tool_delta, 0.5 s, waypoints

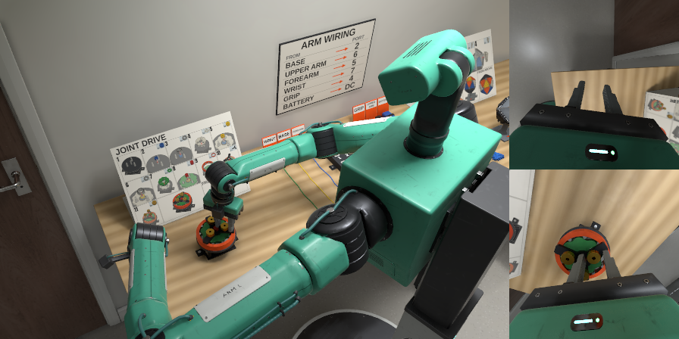R -87 1089 896, 0 100 0, 91 0 -41, 35. L -318 1051 678, -33 94 8, -28 -18 94, 36. Base. Camera 1996, 0 69 72, 100 -1 0

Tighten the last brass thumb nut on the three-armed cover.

R501500499500500374499 L500500500 B500500500
